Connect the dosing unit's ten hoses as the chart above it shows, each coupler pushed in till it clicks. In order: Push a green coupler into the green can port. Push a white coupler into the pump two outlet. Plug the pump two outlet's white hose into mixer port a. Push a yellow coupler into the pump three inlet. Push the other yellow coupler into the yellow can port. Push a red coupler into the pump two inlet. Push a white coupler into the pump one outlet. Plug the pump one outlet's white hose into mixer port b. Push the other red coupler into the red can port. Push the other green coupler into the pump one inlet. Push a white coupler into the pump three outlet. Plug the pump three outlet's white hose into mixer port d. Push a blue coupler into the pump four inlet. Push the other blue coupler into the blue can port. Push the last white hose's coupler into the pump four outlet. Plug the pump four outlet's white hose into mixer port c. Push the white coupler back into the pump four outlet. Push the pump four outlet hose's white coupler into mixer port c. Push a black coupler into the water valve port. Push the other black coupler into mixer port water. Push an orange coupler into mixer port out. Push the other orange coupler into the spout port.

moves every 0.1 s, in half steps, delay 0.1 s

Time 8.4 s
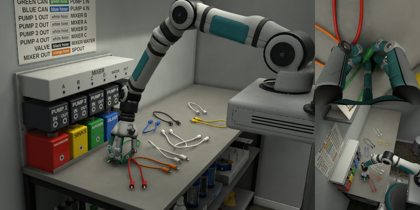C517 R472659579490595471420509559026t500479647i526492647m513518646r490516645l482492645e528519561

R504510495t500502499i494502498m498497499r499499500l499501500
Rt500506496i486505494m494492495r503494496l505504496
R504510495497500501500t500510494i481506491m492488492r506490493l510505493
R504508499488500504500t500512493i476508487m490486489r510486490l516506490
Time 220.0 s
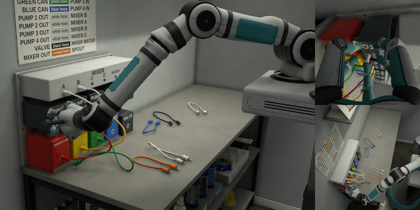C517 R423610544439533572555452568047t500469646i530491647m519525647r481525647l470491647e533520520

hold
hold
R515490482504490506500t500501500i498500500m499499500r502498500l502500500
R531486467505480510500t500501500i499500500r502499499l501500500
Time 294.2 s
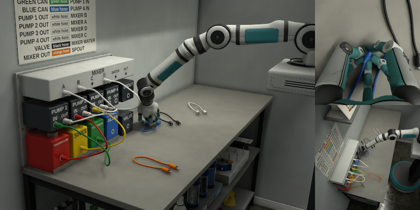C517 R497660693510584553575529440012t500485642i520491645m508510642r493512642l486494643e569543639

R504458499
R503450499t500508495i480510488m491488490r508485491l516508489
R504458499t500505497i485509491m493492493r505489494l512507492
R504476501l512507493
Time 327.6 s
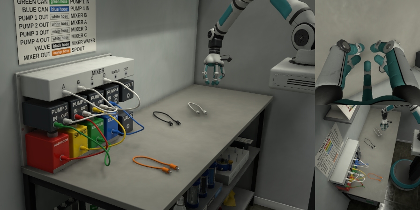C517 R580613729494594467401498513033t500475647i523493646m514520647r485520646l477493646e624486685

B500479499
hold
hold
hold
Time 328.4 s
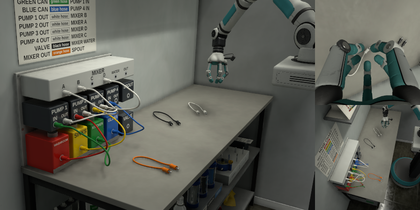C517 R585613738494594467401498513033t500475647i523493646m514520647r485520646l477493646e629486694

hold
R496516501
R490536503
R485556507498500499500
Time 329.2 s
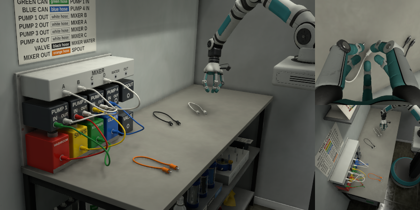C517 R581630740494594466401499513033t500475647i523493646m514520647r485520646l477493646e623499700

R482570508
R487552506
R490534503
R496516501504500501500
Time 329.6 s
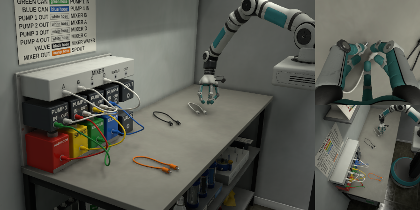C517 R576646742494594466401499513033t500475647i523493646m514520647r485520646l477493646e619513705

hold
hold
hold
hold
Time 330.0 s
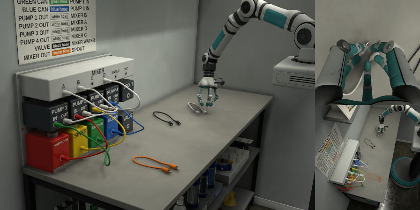C517 R575649743494594468401498513033t500475647i523493646m514520647r485520646l477493646e618515705

hold
R501498498
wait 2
R501518498
R498536499497500501500
R498542499
R499538502
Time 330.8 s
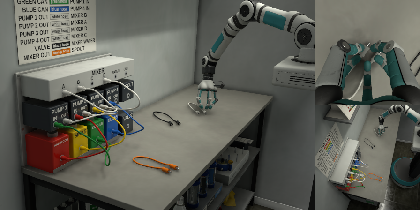C517 R575654743494594466401498513033t500475647i523493646m514520647r485520646l477493646e618519706

R502534501
R503528499
R501518496t500502500i499500501m499499500r501500501l499499502
Rt500505500i500499500m497496500r501498501l500500502
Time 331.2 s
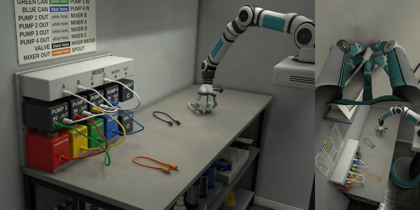C517 R575659744493594467401498513032t500475647i525492647m514520647r487519645l481493644e617525707

Ri499500500
Rt500501500m499499500r499499501l497500502
Rt500504497i490503496m496495496r501496498l501502499
Rt500506496i486504494m495493495r502494497l504502498
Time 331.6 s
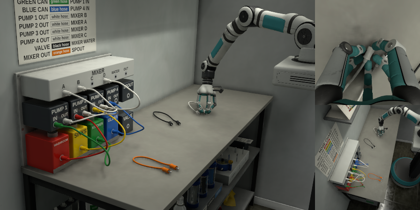C517 R575660744493594467401497513024t500480647i528491647m512517647r490517645l484494644e617526707

R503512492498500499500t500503498i489503496m497496497r501497499l501501500
R501508498488500498500
R502506501476498496500i489503496r500499499l501501500
R501504503470496493500t500501500i488504496m498497499r501498499l502501500
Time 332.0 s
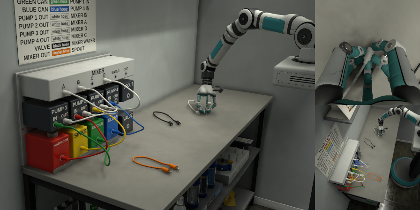C517 R575660743495592461401500513017t500483644i526492647m509513644r491514644l485495642e617529708

R501504503472496496500t500502499i487504495m497496498r501496498l502501500
R503502499482498498500t500503499i485504494m497495497r502495498l503502499
R503498497t500503498i484504493m496494496r503495497l503503499
R502480494t500504498m495493495r503495497l504503498
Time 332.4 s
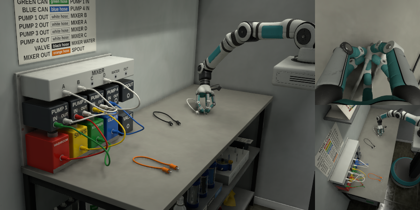C517 R575660744499585447401505510015t500485644i522493646m509513644r491513643l487494642e618544709

R502458494i487504493r504494496l506503497
R501450498t500504498i486505493m495492495r505493496l509503495
R503458499t500505497i485505492m494491494r506492495l510503494
R503476499t500506497i484505491r507492494l511504493
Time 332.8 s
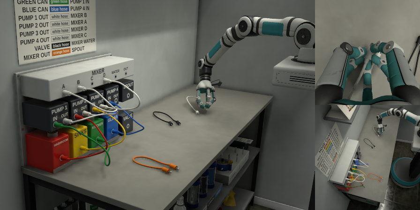C517 R575652744498584446401505510014t500485643i522493646m508512643r491512643l486494642e618537709

Ri483506490m493490493r507491494l512505493
Rt500507496i482506489r507491493l512505492
hold
hold
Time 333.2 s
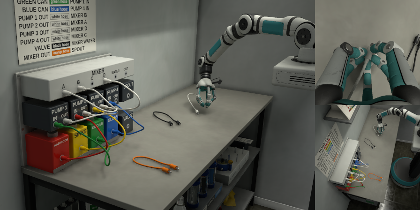C517 R575650744498584446401505510013t500486643i522494646m508512643r491512642l487494642e619535709

hold
hold
R501474496
R501448496
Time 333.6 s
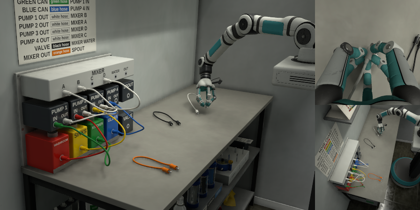C517 R575650744498584446401505510013t500486643i522494646m508512643r491512642l487494642e619535709

R499422497500502500500i480506488m492489492r508490493l513505491
R494406493500508500500i481506489m493490492r507491493l512505492
R480394484506522502500i480506488m492489492r508490492l513505491
R468390471509538503500
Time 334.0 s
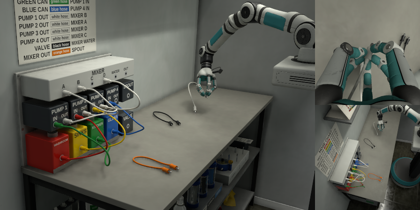C517 R573632743495585447401504516013t500486643i522494646m508512643r491512642l487494642e620521707

R457394461512550502500r508490493
R449408452512556502500i480507488
R439430435508558503500t500509495i477507486m491487490r510488491l516506489
R431452421503558503500t500511493i475508483m489485488r511486488l518507487
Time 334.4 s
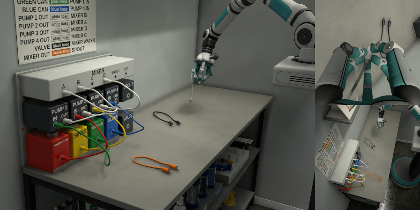C517 R562611734475589461415499552013t500486643i522494646m508512643r491512642l487494642e623493696

R428478412502554501500i474508482m489484487r512485488l519508486
R427498407500548500500
R427506407498546499500
R429508408498544499500i473509482
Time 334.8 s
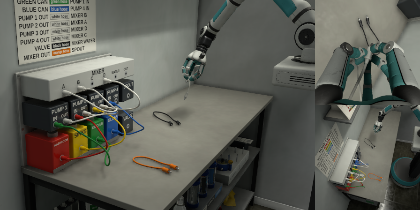C517 R545608715462589474442499581012t500486643i522494646m508512643r492512642l488494641e620480682

R432506411496548501500
R437506415491554501500
R445506424487560502500
R448506432482562502500
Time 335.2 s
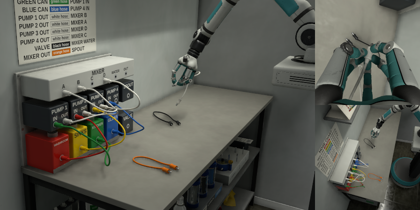C517 R530610697455588486478504597012t500486643i522494646m508512643r492512642l488494641e614477670

R443504428483558505500
R436506419492550505500
R432508411504530506500
R429506408519510507500
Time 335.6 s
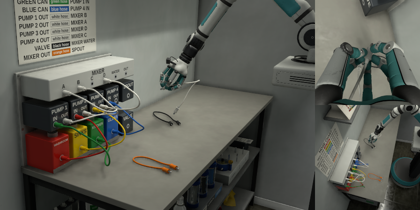C517 R516612680450586499518512598012t500486643i522494646m508512643r492512642l488494641e608477659

R427504407527496508500
R425506407531490509500
R425504409529494513500
R427504409522504516500
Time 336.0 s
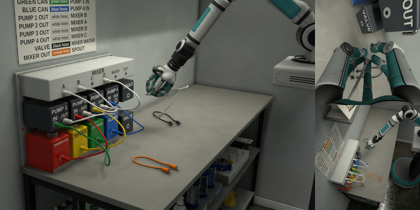C517 R499614660445582515516493598012t500486643i522494646m508512643r492512642l488494641e599482645

R429504414507522522500
R433504420490540526500
R443504430480550527500t499510494i473509481m489485488r512486488l520508485
R455502443473552526500
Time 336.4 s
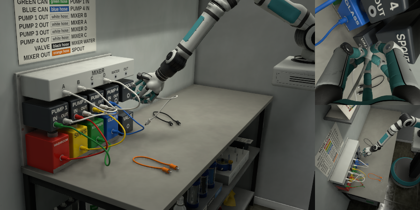C517 R482615642437572529538496592012t500486643i522494646m508512643r492512642l488494641e591492630

R465500455471548526500
R471500464475542523500
R476500468482530519500
R479500471491520514500
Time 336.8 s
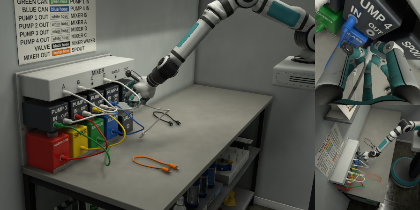C517 R474616632436568538566522572012t500486643i522494646m508512643r492512642l488494641e586501622

R489500483495510507500
R498498495499502504500t499508496i475508484m491487491r510488491l517507488
Rt499504498i480507487m494491494r507492494l513506491
Rt499504498
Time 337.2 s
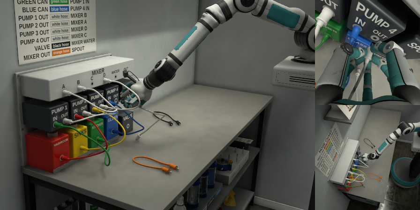C517 R471616629436565540569527567013t500486643i522494646m508512643r492512642l488494641e585505619

R504496501500500500500t499504497m494491494
Rt499504497
Rt499505498
Rt499504498
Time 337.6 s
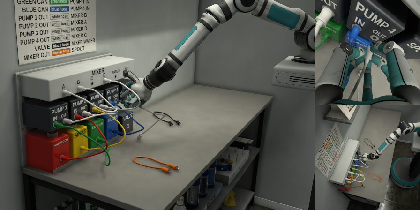C517 R471616629436565540569527567013t500486643i522494646m508512643r492512642l488495641e585505619

Rt499504498
R502498501t499502499i484506490m497494497r505495497l509504494
R499498504t499499501i487505493m499498499r503498499l506503497
R495500507500502500500t499498501i490504494m500499500r502500500l504503498
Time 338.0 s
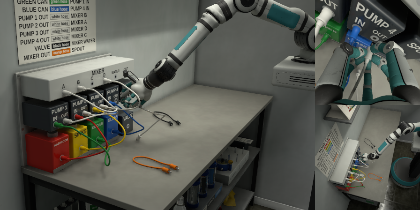C517 R471616629436565540569527567014t500486643i522494646m509513644r491512643l487494642e585505619

R495500507t499497501i491503495m501500500r501501500l502502499
R496498505t499497501i493502496m501500500r501501500l501501499
R496498505t500499500i495501498m500498499r499500500l498500501
R496500505502500501500r500499500l499500501
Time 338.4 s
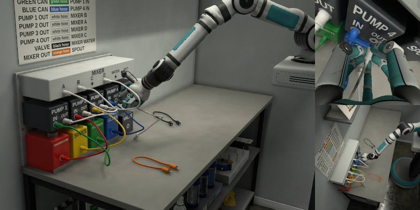C517 R469617631436565541570527566019t500482645i521494645m510514644r490515644l485495643e584507619

R496498505t500501500m499498499r501498499
Rt500501500i495501498m499498499l502501500
R501496503i496501498
Rr502498499
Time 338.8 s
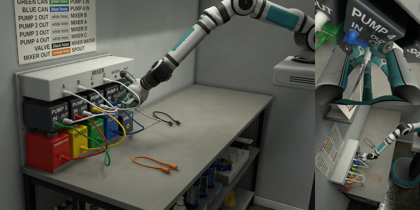C517 R468617631436565541570527566018t500483644i520494645m509513644r489515645l483495644e584508619

Rm499499500
Ri496501499
R499496504
R495496507501500503500
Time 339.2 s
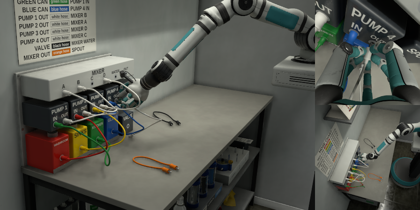C517 R468617632436565541570527566018t500483644i520494645m509513644r489515645l483495645e584508619

R498498506506500513500
R499496504511502521500
R499496502514502526500
R500496500514502526500
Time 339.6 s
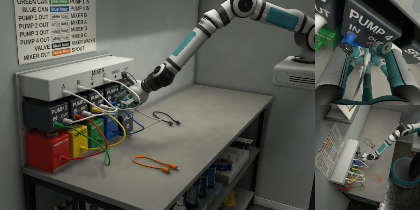C517 R467617632430556545568530567019t500484644i517494645m509513644r487517645l483495645e583510619

R499498502514502526500
R499496502514502526500
R497494501510500519500l502500499
hold
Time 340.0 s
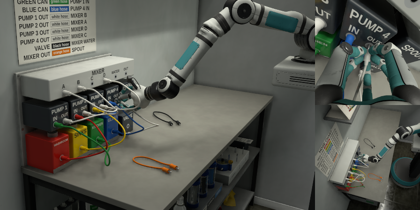C517 R467617632423538551563535570020t500484644i517494644m509513644r487517646l484495645e582516616

hold
R507496498t500502499i497501498m498497498r506493497l504502498
R515496495t500509496i488504493m493490493r511486491l512505492
R520498492t500513493i481506488m489485488r515481487l519507488
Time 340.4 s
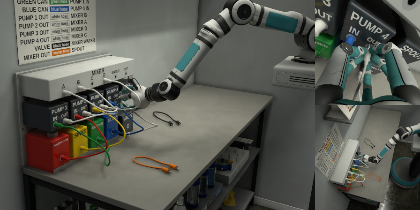C517 R467616632422536551562535570018t500484644i518494645m509512644r488516646l485494644e582516615

R520498492500500500500t500510495i484505490m491489491r512485489l514506491
R515498495
Ri484506490
hold
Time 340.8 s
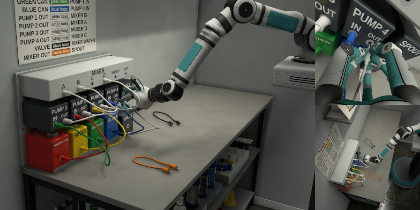C517 R470616630422536551562535570015t500486644i518494645m509510643r488515645l486494643e582515614

Rm491489492r512485490
hold
hold
R504496501
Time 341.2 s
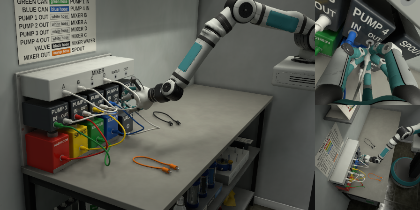C517 R470616630422536551562535570015t500486644i518494645m509510643r488515645l486494643e582515614

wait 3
R504498501
hold
hold
R504496501
hold
hold
R501496503499504496500
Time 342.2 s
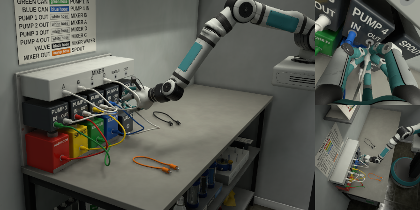C517 R470616631422536551562535570015t500486644i518494645m509510643r488515645l486494643e583514614

R501496503501510492500
R500494500502512488500
R501496498500512487500
R503494499498512487500
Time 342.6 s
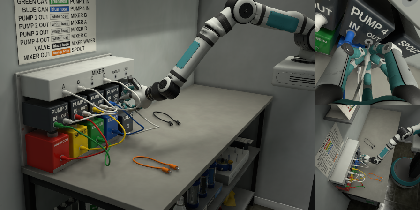C517 R470616631428541556569530566015t500486644i518494645m509510643r488515645l486494643e583515613

R502494501497510486500
R499494502497510486500
R501494503495510485500
R502494501492508486500
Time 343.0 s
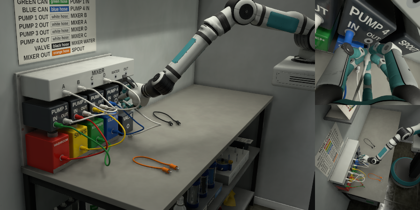C517 R470616631438549561577524559015t500486644i518494645m509510643r488515645l486494643e583516612

R500492500492508486500
R500494500490508486500
R502494501488506485500
R501494503488504485500
